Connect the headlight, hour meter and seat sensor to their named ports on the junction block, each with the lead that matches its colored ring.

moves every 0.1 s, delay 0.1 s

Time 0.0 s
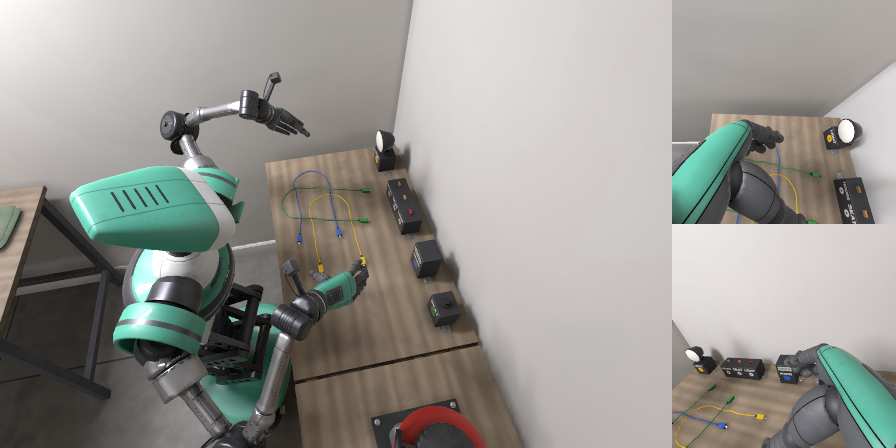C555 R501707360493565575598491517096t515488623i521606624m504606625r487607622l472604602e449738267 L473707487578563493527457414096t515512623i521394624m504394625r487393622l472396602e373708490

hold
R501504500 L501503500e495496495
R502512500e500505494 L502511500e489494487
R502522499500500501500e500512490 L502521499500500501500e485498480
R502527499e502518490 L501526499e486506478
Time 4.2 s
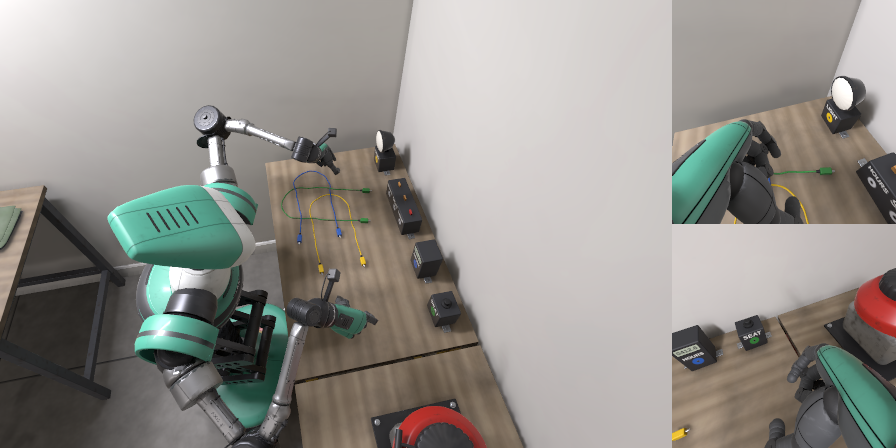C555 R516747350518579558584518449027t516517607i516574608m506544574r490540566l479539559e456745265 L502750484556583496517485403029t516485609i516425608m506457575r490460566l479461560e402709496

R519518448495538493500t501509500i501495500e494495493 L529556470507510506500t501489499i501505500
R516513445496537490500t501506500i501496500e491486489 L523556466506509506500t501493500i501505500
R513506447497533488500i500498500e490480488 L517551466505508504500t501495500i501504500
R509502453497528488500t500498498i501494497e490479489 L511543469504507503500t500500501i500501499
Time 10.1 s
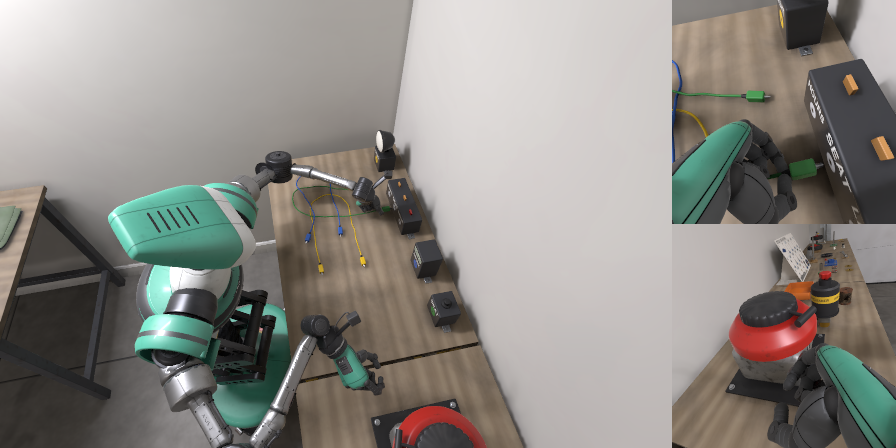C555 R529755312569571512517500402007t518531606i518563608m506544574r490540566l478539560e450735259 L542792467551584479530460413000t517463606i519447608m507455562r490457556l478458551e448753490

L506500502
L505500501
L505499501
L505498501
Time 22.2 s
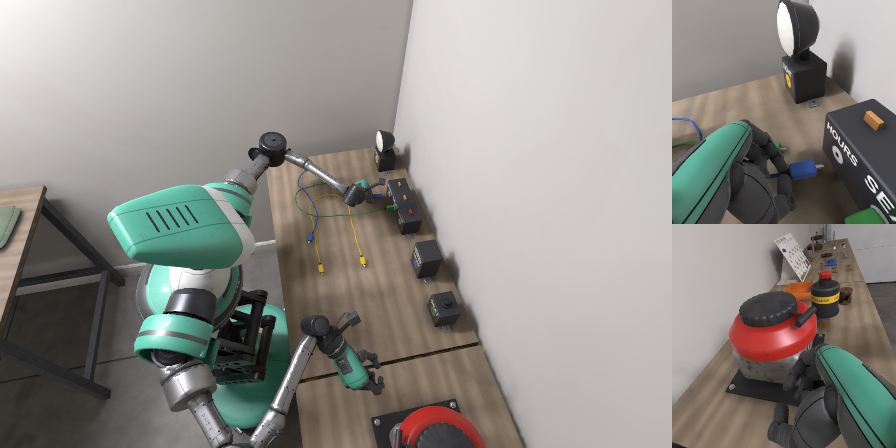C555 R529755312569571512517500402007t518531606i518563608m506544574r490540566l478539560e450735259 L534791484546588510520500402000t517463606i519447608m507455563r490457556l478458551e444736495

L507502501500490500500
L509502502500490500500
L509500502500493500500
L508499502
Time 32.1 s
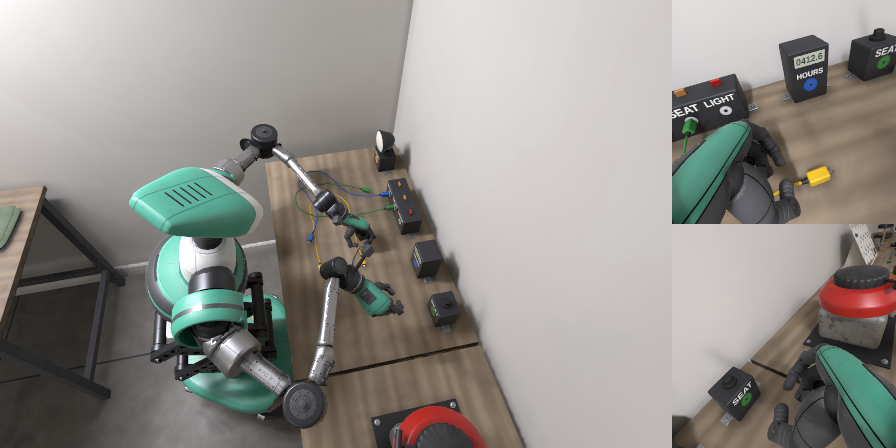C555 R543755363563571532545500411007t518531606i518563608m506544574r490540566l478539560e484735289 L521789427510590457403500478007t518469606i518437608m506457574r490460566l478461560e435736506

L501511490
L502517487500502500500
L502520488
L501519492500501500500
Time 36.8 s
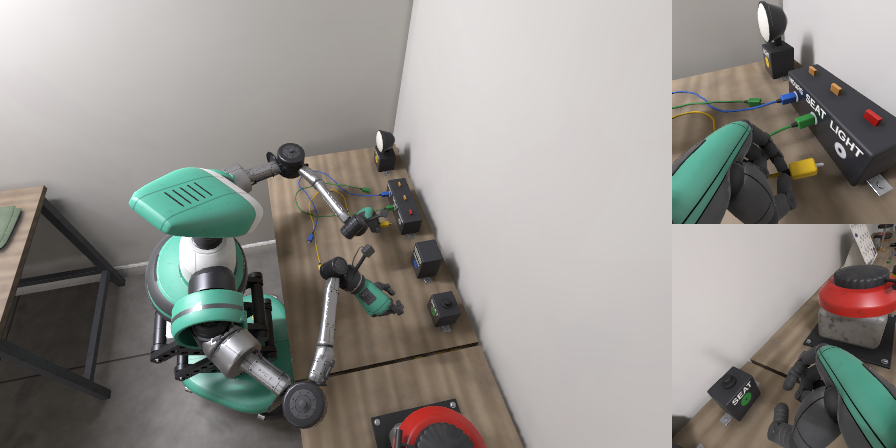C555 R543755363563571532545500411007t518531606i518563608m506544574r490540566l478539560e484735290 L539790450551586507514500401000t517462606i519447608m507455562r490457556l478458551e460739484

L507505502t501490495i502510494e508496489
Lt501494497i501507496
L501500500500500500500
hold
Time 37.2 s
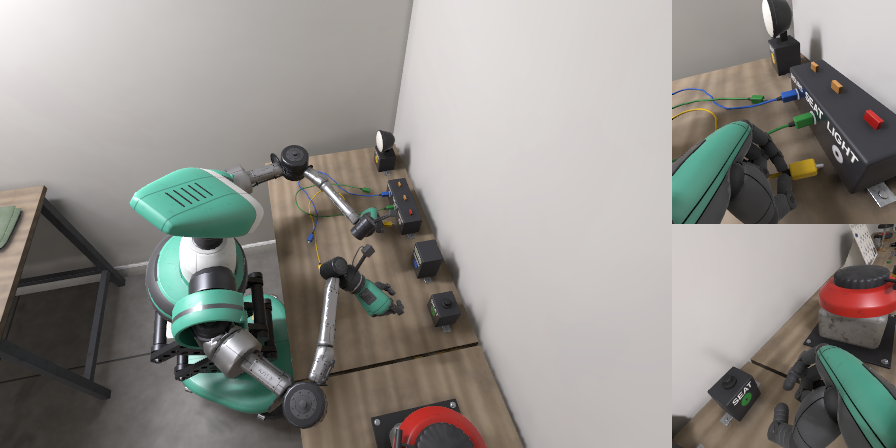C555 R543755363563571532545500411007t518531606i518563608m506544574r490540566l478539560e484735290 L541791451546588509520500402000t517463606i519447608m507455562r490457556l478458551e464737479

hold
L501500500500495502500e504496492
L504500501499490503500e509493484
L507499501499489503500e510494481
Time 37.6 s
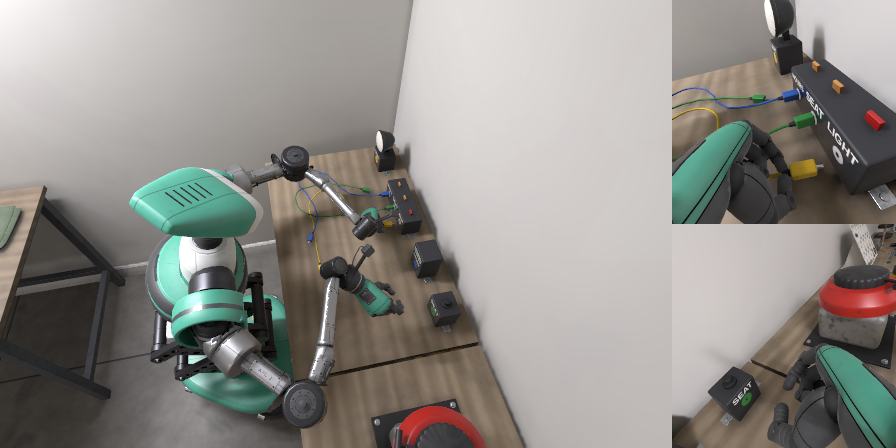C555 R543755363563571532545500411007t518531606i518563608m506544574r490540566l478539560e484735289 L542791451544589511524500403000t517463606i519447608m507455562r490457556l478458551e465736478

L508500501499491502500
L509499502500495501500
L508500502
L507499502
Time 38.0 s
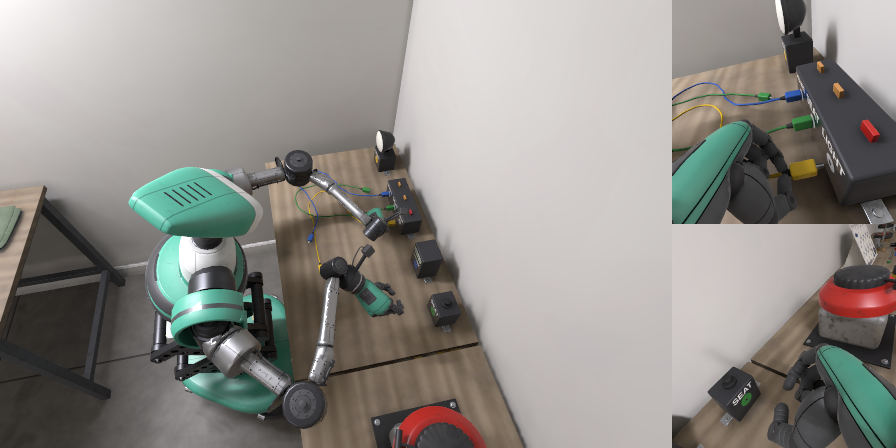C555 R544755363563571532545500411007t518531606i518563608m506544574r490540566l478539560e484735289 L545791452541590515534500406000t517463606i519447608m507455562r490457556l478458551e468735471

L505499500500500500500
L505499500
L505500500
L505500501t501492497
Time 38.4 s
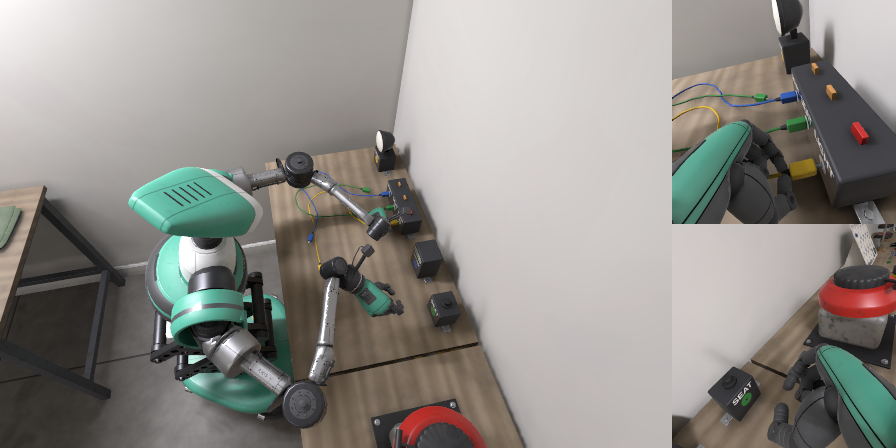C555 R543755363563571532545500411007t518531606i518563608m506544574r490540566l478539560e484735289 L547791452540590515535500406000t517463606i519447608m507455562r490457556l478458551e469735469

L505500501t502491496i502509495
Lt502490495i502510494
Lt503489494i503512493
Lt503487493i503513492
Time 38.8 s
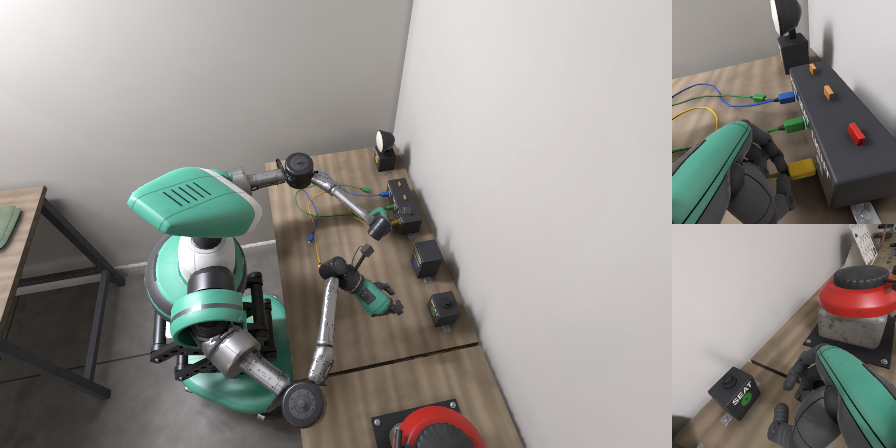C555 R543755363563571532545500411007t518531606i518563608m506544574r490540566l478539560e484735290 L548791452541590515535500406000t516463606i519447608m507455562r490457556l478458551e469735468

Lt503486492i503514491
hold
L504499501t504480488i504519486m500500501
L506499501t505476484i506523482
L507499501t505476483i506523481
L508499501
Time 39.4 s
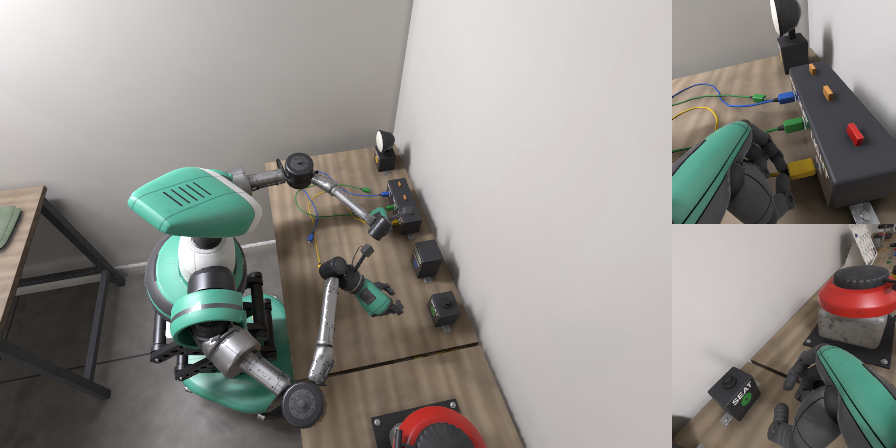C555 R543755363563571532545500411007t518531606i518563608m506544574r490540566l478539560e484735289 L548791452540590515535500406000t516461605i519447608m507455563r490457556l478458551e469735468

L510500501m500500499
L511500502
L510500502
hold
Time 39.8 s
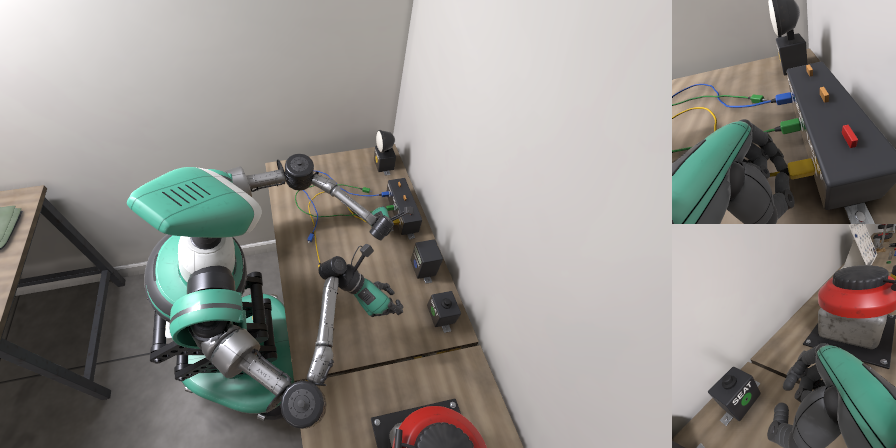C555 R543755363563571532545500411007t518531606i518563608m506544574r490540566l478539560e484735290 L549791453540590515535501406000t516461605i519446607m507455563r490457556l478458551e470735467

hold
hold
L505499501
L502499501
L499499501
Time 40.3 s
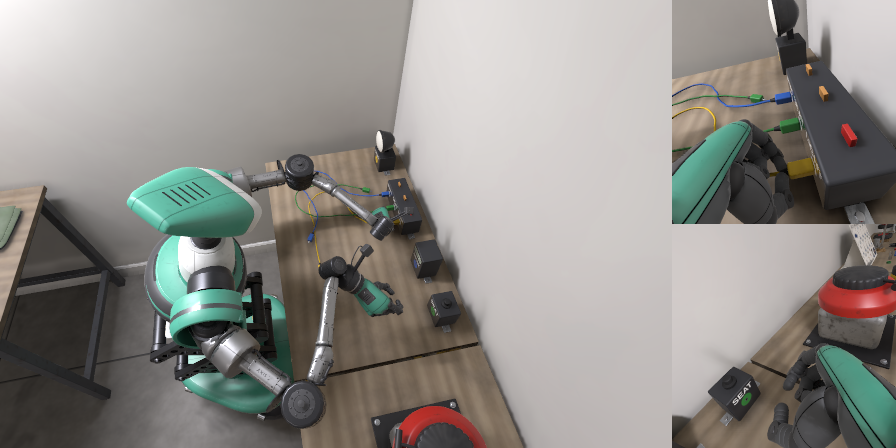C555 R543755363563571532545500411007t518531606i518563608m506544574r490540566l478539560e484735289 L549791453540590515535500406000t515461605i519446607m507455562r490457556l478458551e470735467

L498499500
L498499500
hold
hold
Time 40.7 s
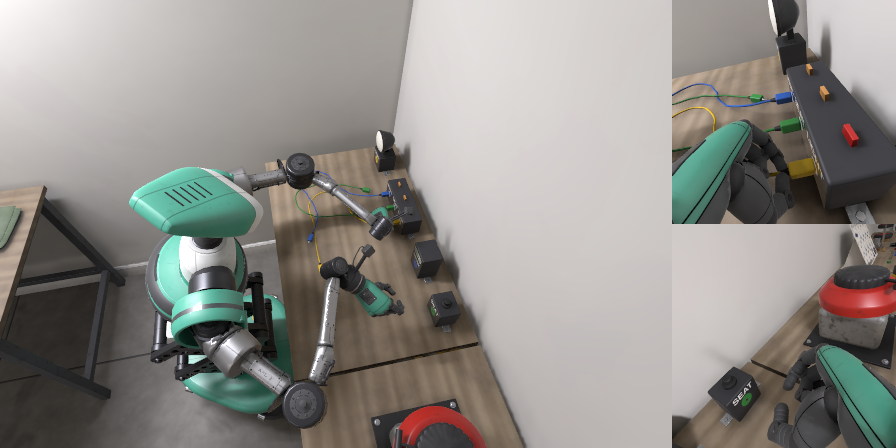C555 R544755363563571532545500411007t518531606i518563608m506544574r490540566l478539560e484735289 L549791453541590515535500406000t516461605i519447607m507455562r490457556l478458551e470735468

R504499476 Li505523482
R507499456 Lt504485490i504515489m500501503r500501502l500501501
R505499459 Lt502500499i500498497m500502507r500501503l500501503
L498497499t501513500i498485500m499500508r500502508l501503506
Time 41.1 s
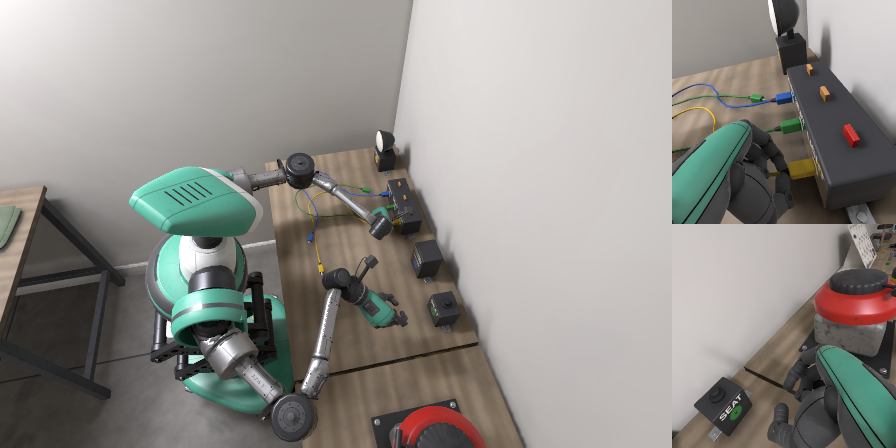C555 R546755352563571532545500411007t518531606i518563608m506544574r490540566l478539560e478734283 L549791453541590515535500406000t516461605i519447607m507456564r490458557l478459552e470735468

L494488499t501516501i498482500m499500508r500501505l501502507
L490476500500501499500t500516502i498484501
R500499500 L483468499501507495500t500507501i499494500m500501504r500500502e489476525
L477467501503514490500t500501500r500500502l500500501e479471538
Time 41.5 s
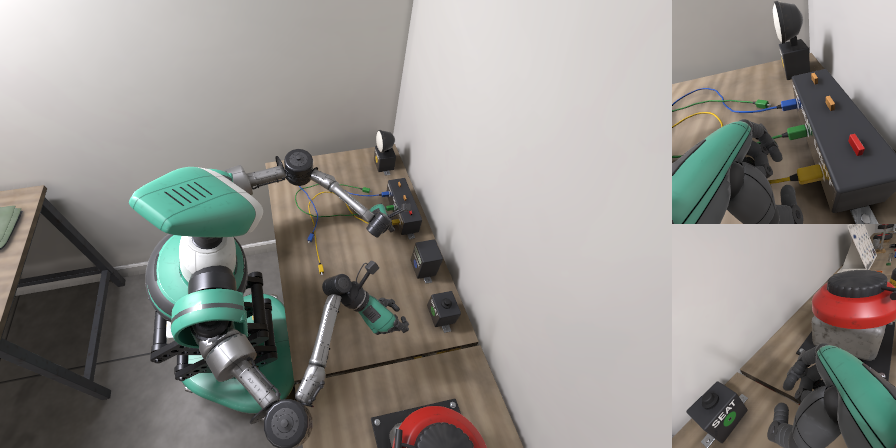C555 R546755351563571532546500411007t518531606i518563608m506544574r490540566l478539560e475734280 L546785453542590515533500406020t517477606i517429607m506456573r490459563l479461559e469733470

L479472513503521487500i500502501
L486476527502525486500t500498500r500500502
L488480536501527487500t500495500i500505500
L484481536500528488500t500496500i501505500
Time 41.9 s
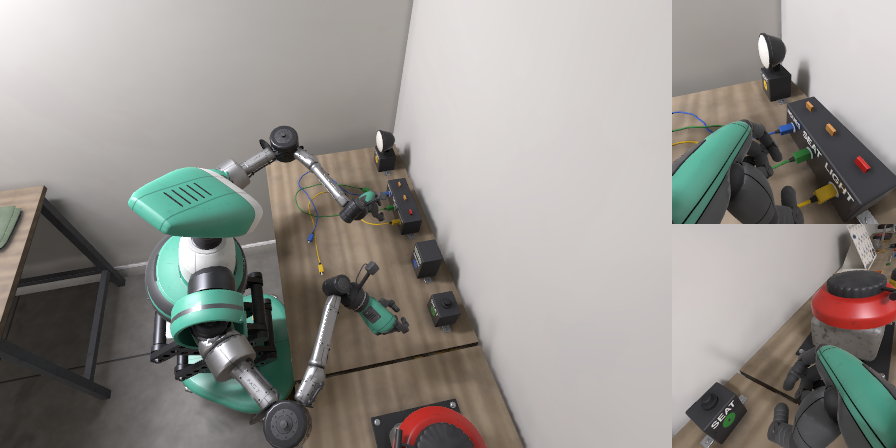C555 R545755350563571532546500411007t518531606i518563608m506544574r490540566l478539560e475734280 L540774458560580503505500400018t517476606i517430608m506457574r490459565l478461559e457724488

L474485530499530491500t500497500i501505500
L465490523498531493500t500498500i500504500
L459496514498531495500i500503500
L457502507498531497500t500498500
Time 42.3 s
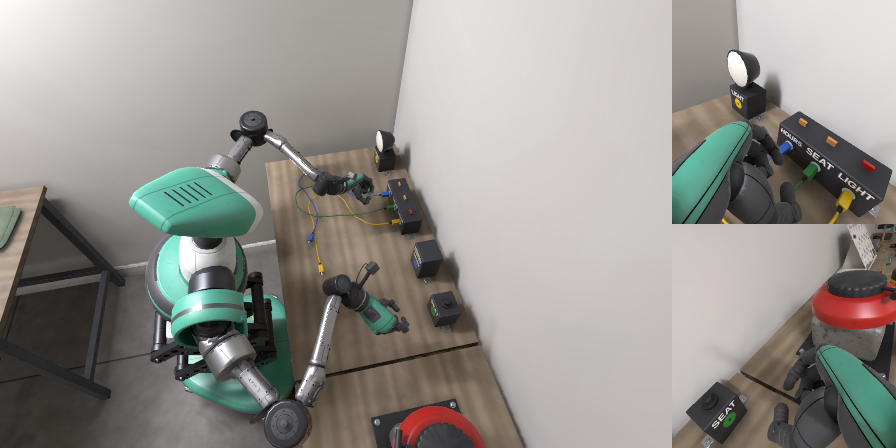C555 R546755351563571532546500411007t518531606i518563608m506544574r490540566l478539560e475734280 L529769468564573475464500407011t517472606i518436608m506457574r490459566l478461559e428725509

L458507499499531499500t500499500
L459510494499531500500t500495498i501507497m500500499r500500499l500500499
L460511490500531500500t500499500i500501500m500499500r500501500l501500500
L461513489501532501500t501496498i501505498m500499499r500500499
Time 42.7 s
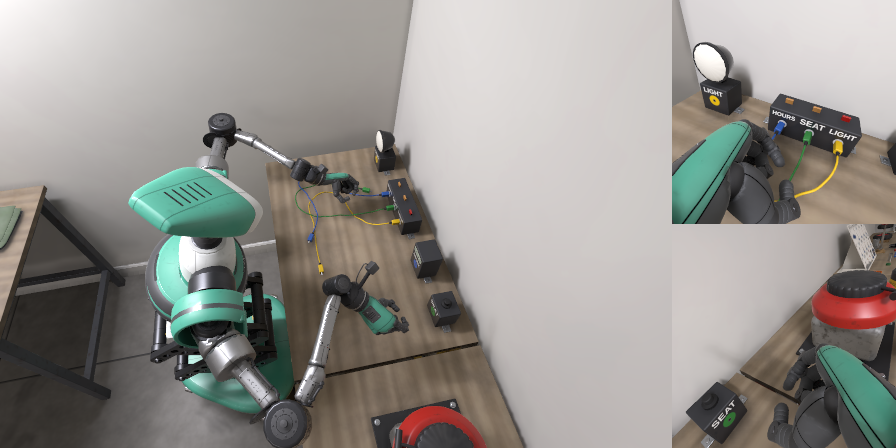C555 R546755351563571532546500411007t518531606i518563608m506544574r490540566l478539560e475734280 L512771466549571450429500430006t517469606i518439607m506457574r490459565l478461559e398731514

L462514487502532502500t500501501i499497501m500500501r500500501l500500501
R500500500 L464514486503531502500m500500501e474506493
L466513483506530503500e483506495
L467513482508530503500
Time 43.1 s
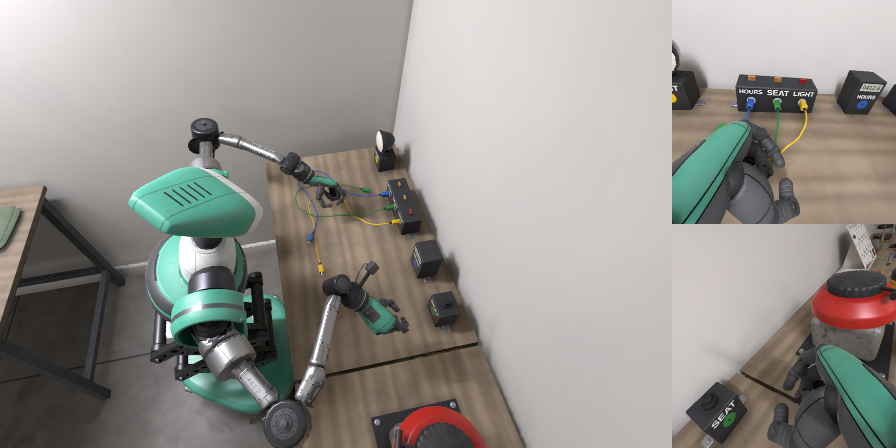C555 R546755351563571532545500411007t518531606i518563608m506544574r490540566l478539560e475734280 L496777460524574437406501466007t517469606i518438608m506457574r490460566l478461560e382734511

L468514480511530503500
L469515481513529502500
L474513483513525501500
L481512487512521500500
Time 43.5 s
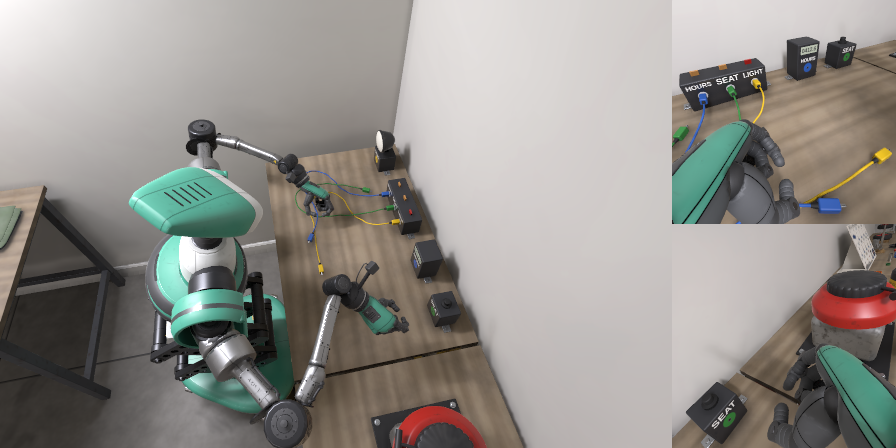C555 R546755351563571532545500411007t518531606i518563608m506544574r490540566l478539560e475734280 L482782453498584446400500504007t517469606i518437608m506456574r490460566l478461560e380735511

L489513492509514499500
L495514496506509499500
L499510499503504500500
L500504500
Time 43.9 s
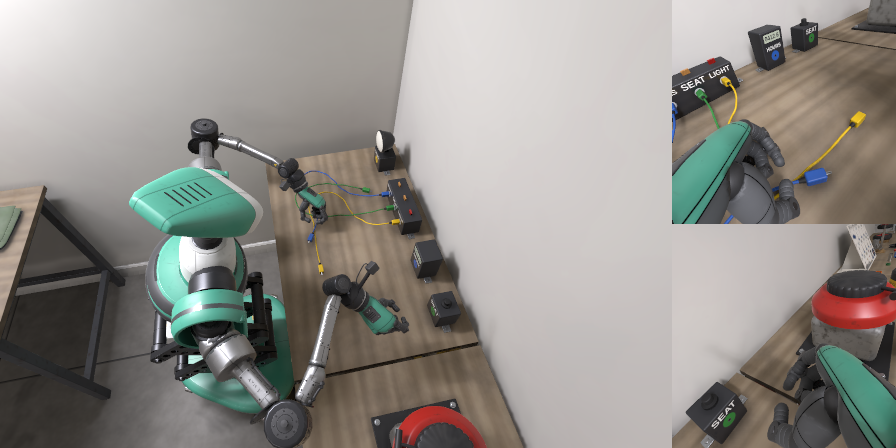C555 R546755351563571532545500411007t518531606i518563608m506544574r490540566l478539560e475734280 L478788451490589456402500522007t517469606i518437608m506456574r490460566l478461560e382735511

hold
hold
L499505495501503500500
L499512490501505500500
L499518488500506500500
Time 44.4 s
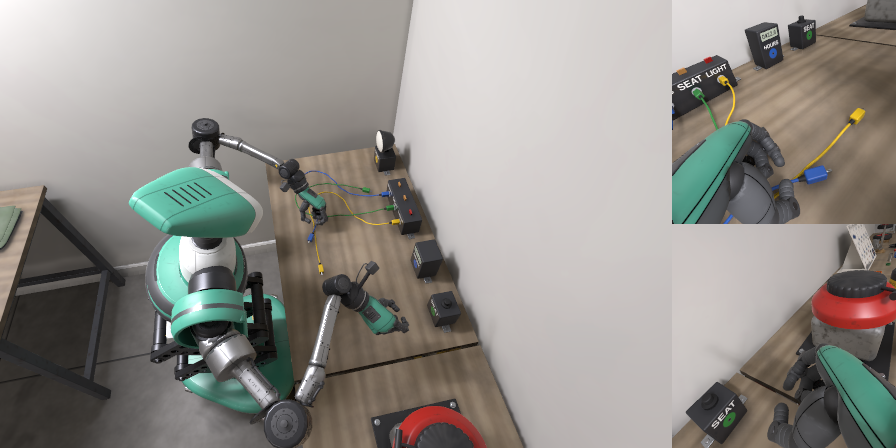C555 R545755351563571532545500411007t518531606i518563608m506544574r490540566l478539560e475734280 L478789450489590457403500524007t517469606i518437608m506456574r490460566l478461560e383735512

L500520489500506500500
L499519493
L499516497
L500510500
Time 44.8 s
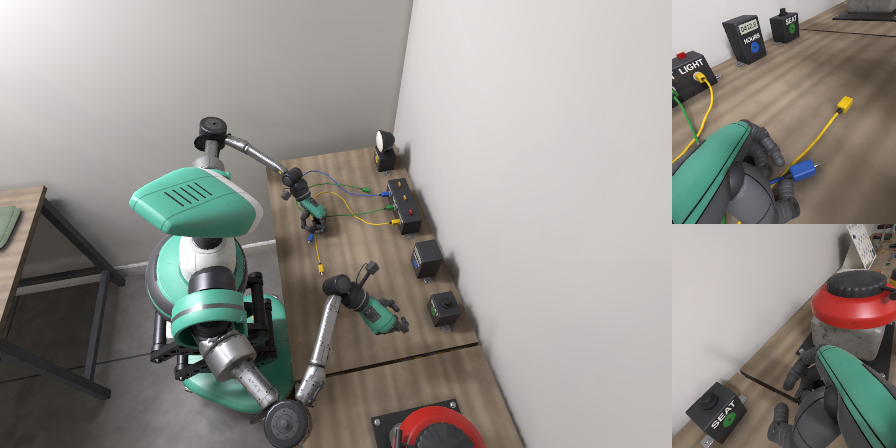C555 R546755351563571532545500411007t518531606i518563608m506544574r490540566l478539560e475734280 L477796446485590459405499531007t517469606i518437608m506456574r490460566l478461560e389734513

L500506500
L500503500
Li500499501
hold
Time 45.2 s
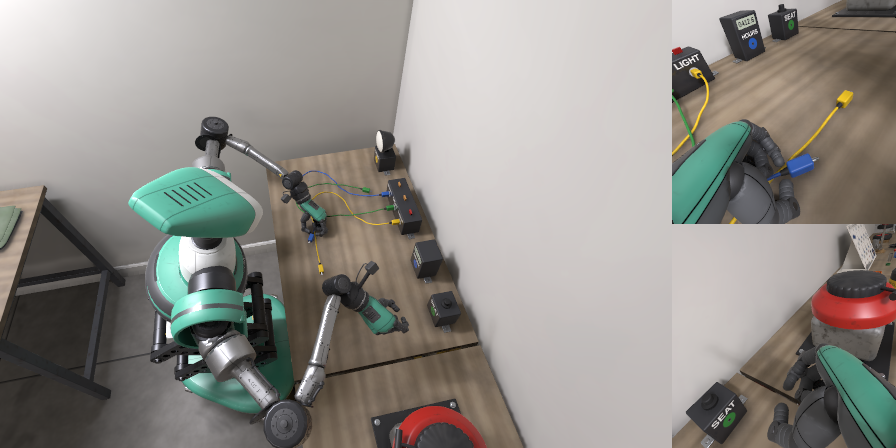C555 R545755350563571532545500411007t518531606i518563608m506544574r490540566l478539560e475734280 L478799446486590459405500531007t517469606i518438607m506456574r490460566l478461560e390734513

hold
L499502501500498500500
L499501501500497500500t500498500i500501501
L499500500500497500500t500495500i500504501
hold
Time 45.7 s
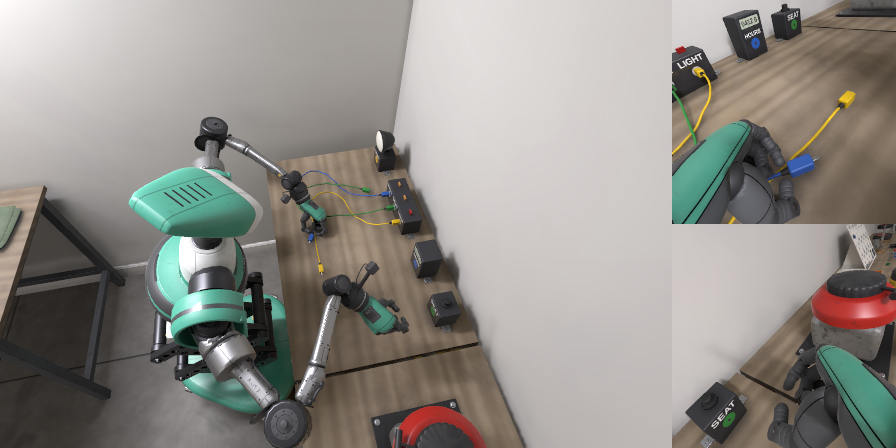C555 R545755350563571532545500411007t518531606i518563608m506544574r490540566l478539560e475734280 L478799446487590458404500529006t518468606i518438607m506456574r490460566l478461560e389734513

Li500504500
L499501500t500498500i500505500
hold
Lt500503500i501505500
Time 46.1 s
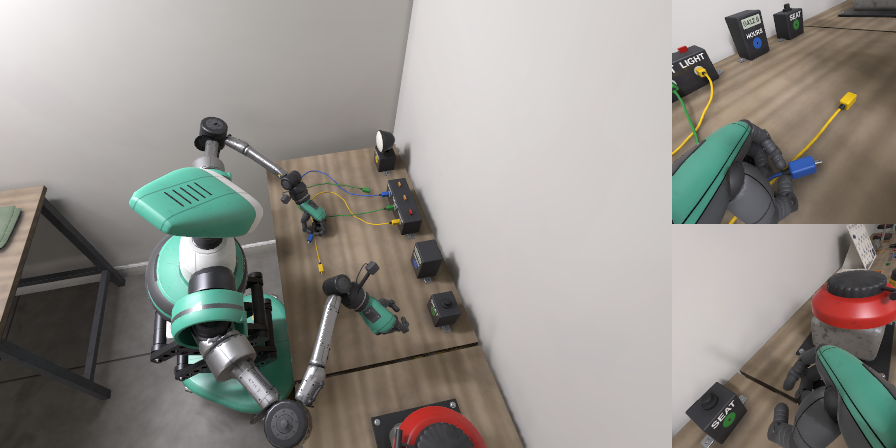C555 R546755350563571532545500411007t518531606i518563608m506544574r490540566l478539560e475734280 L478799446488590458404500528000t518464606i518442608m506456574r490460566l478461560e389734513

Lt500501499i500501499
Lt501495497i501505497m500500498r500500498l501499498
Lt501489495i502509495m500500497r500500497l501500497
Lt501486493i502511493m500500497l501499497
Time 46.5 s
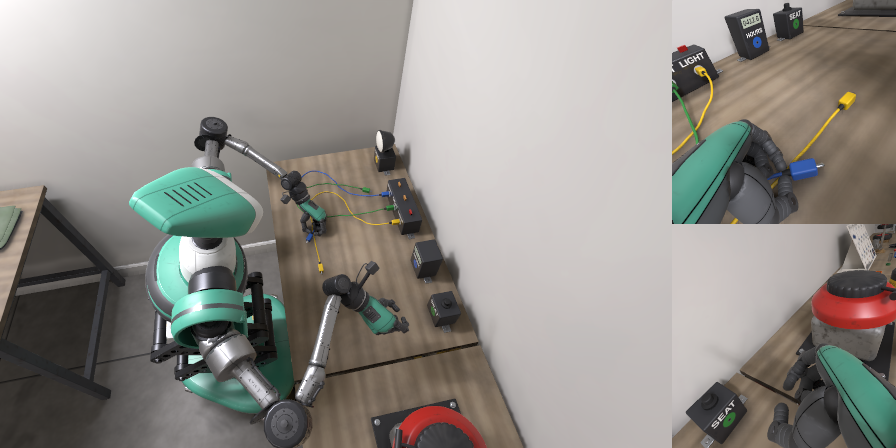C555 R546755351563571532545500411007t518531606i518563608m506544574r490540566l478539560e475734280 L477799446487590458404500528000t518464605i519445606m506456573r490460565l479461559e389734513

Lt501490495i502509495m500500497r500500497l501500497
L500498500t501490495i500509495m500500497r500500497
L500488500m500500497l500500498
L501477500499499501500t502490495i495507496m500500497r500500497l500500498
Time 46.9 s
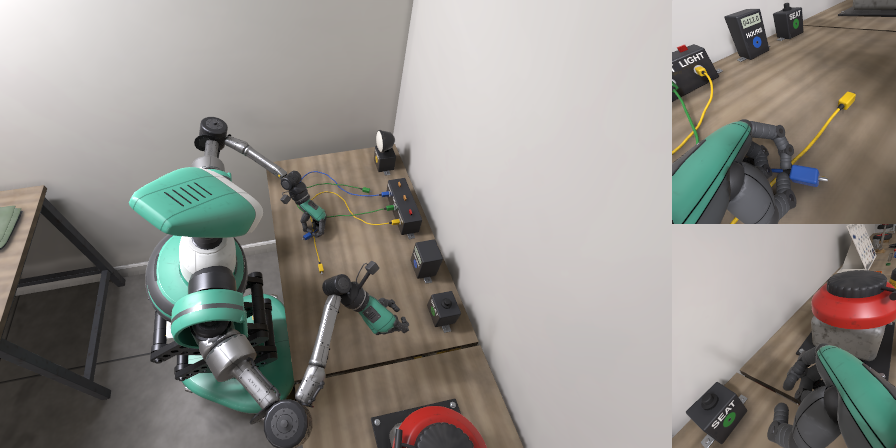C555 R546755351563571532545500411007t518531606i518563608m506544574r490540566l478539560e475734280 L477799446487590458404500528000t517461604i526448606m506456570r490460562l479461555e389734513

L505472498496492503500i495508496m500500497l500500498
L510473495492484505500
L519480490490478505500t503489495i501511494m500500497r500499497l500499498
L526486485489475505500
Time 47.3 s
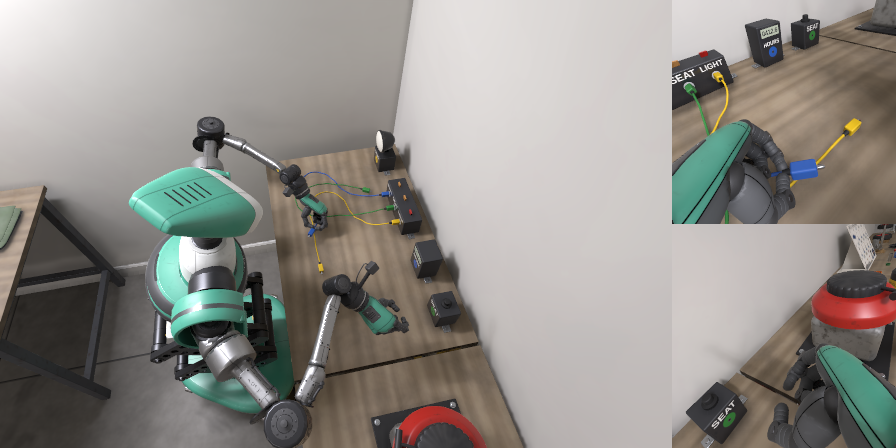C555 R546755351563571532545500411007t518531606i518563608m506544574r490540566l478539560e475734280 L480788444490586450401497514000t516461605i519446607m506456566r491460559l479461553e387734513

L530491483490473505500t503488494i503512493m500499497
L531492482491473505500t503487493i503513492r499499499l500499499
L531493481492472504500e542493501
L532494480493472504500r499499499l500499499
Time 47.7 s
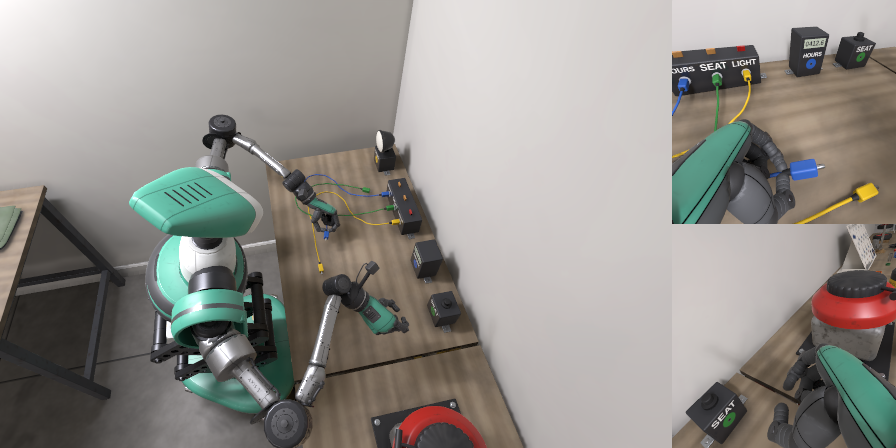C555 R546755351563571532545500411007t518531606i518563608m506544574r490540566l478539560e475734280 L493785437504579439403489480000t516461605i519447607m506455563r490459557l478459552e398733514

L533494480494471503500
L533496479495471503500
L533497478495471503500
L534498478495471503500e564495477
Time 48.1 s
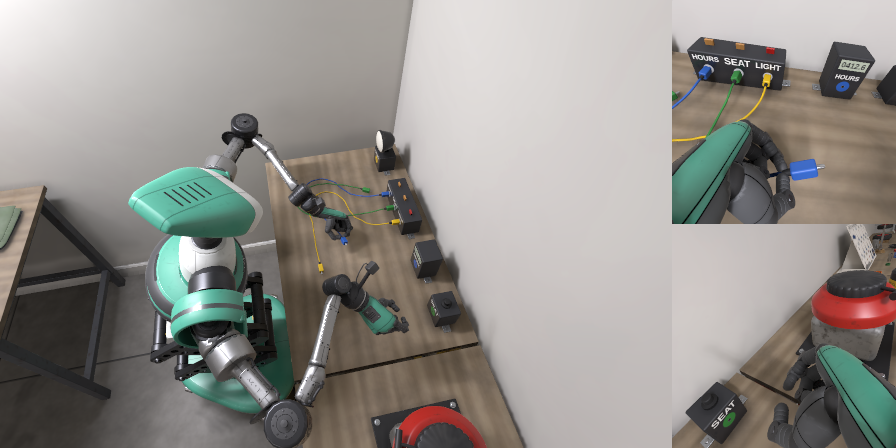C555 R546755351563571532545500411007t518531606i518563608m506544574r490540566l478539560e475734280 L506783429525575439418482446000t516461605i519447607m506455563r490458556l478458551e418730512

L534499478496471503500
L534500478496472504500
L534501477496472504500
L534503477496472504500
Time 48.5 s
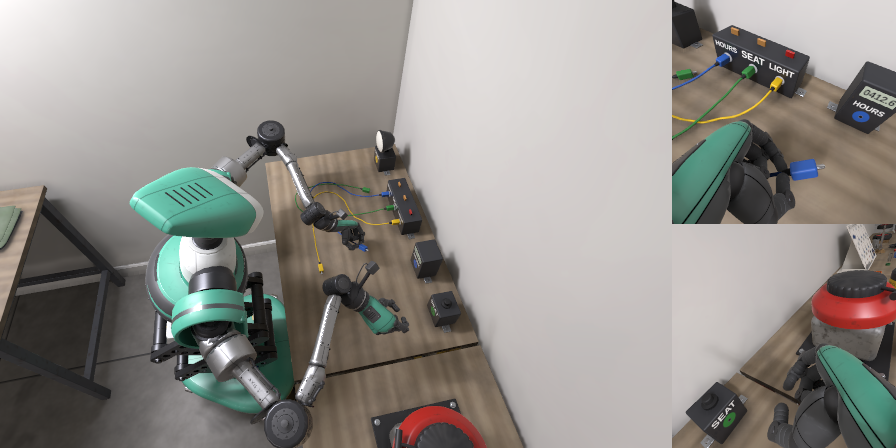C555 R546755351563571532545500411007t518531606i518563608m506544574r490540566l478539560e475735280 L521783421543573447446475420000t516461605i519447607m506455563r490458556l478458551e443729501

L534505476496472505500
L535506476495472506500
L536507476495473508500
L536508477495474509500
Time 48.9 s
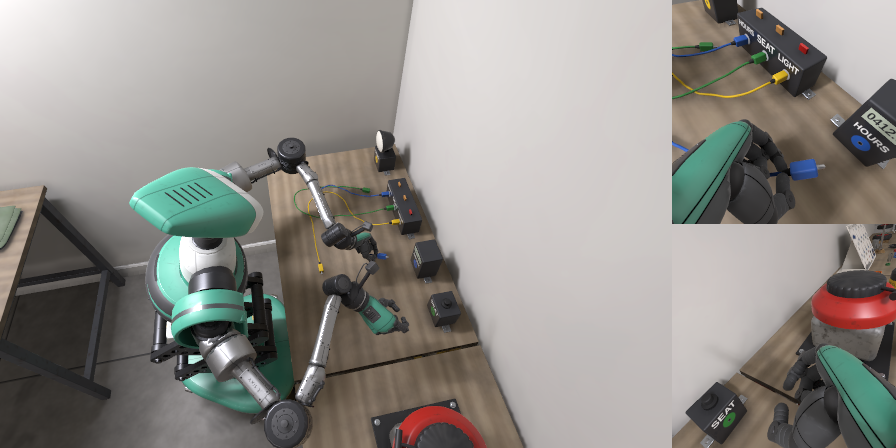C555 R546755351563571532545500411007t518531606i518563608m506544574r490540566l478539560e475735280 L535785412555575462482467407000t516461605i519447607m506455563r490458556l478458551e462731482

L532509480495478510500
L528509485495482509500
L521508493496487506500
L516508500498492503500
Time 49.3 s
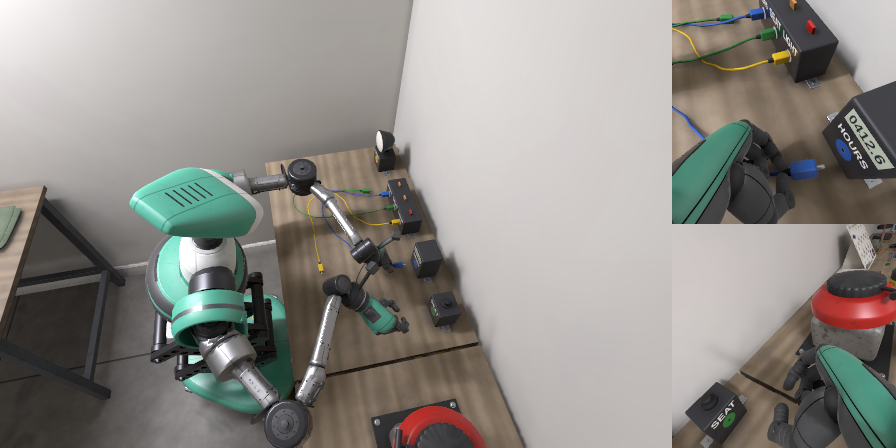C555 R546755350563571532545500411007t518531606i518563608m506544574r490540566l478539560e475735280 L548789405554580473514460409000t516461605i519447607m506455563r490458556l478458551e472735461

L509505502499497501500
hold
L500500500500500500500
hold
hold
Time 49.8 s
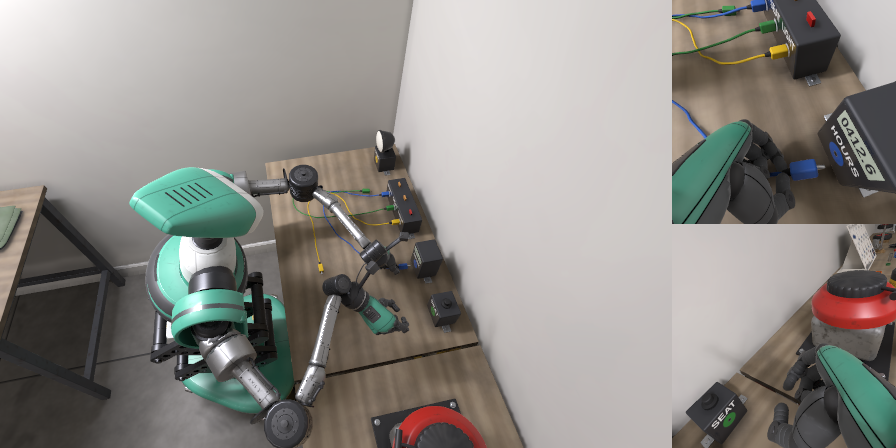C555 R546755351563571532545500411007t518531606i518563608m506544574r490540566l478539560e475735280 L551791405553581475519460410000t516461605i519447607m506455563r490458556l478458551e473736455

L500500500499497504500
L500500500498493508500
L501500500498491510500
L501500500498491510500
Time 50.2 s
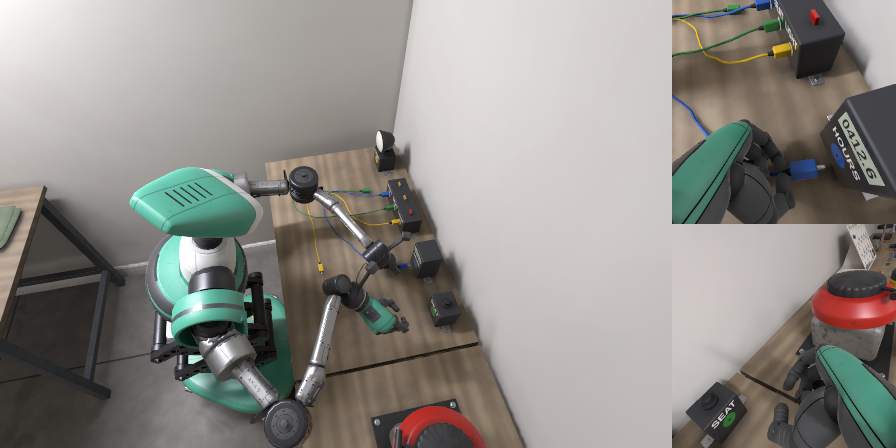C555 R546755351563571532545500411007t518531606i518563608m506544574r490540566l478539560e475735280 L551791405550583476525460412000t516461605i519447607m506455563r490458556l478458551e474736453

L502500500498492510500
L501500500498492509500
L501500500499495506500
hold
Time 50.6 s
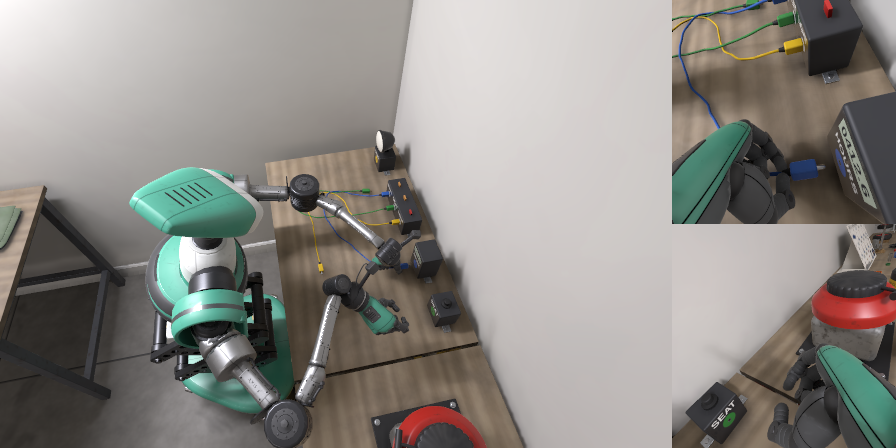C555 R546755351563571532545500411007t518531606i518563608m506544574r490540566l478539560e475735280 L551792406541589479540462417000t516461605i519447607m506455563r490458556l478458551e475736444

hold
hold
hold
L501499500494500502500
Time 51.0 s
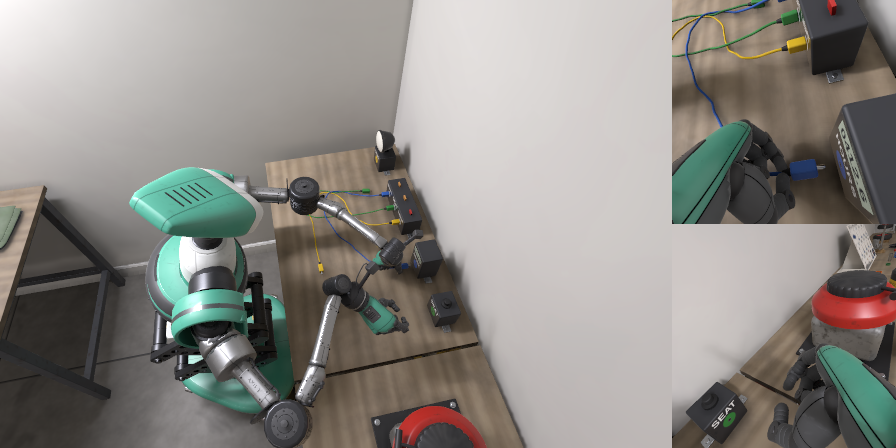C555 R546755351563571532545500411007t518531606i518563608m506544574r490540566l478539560e475735280 L551792406539590480542463418000t516461605i519447607m506455563r490458556l478458551e475736442

L503498501487499503500
L504498502485499504500
L505499502488500503500
L506499501493501502500e500495498
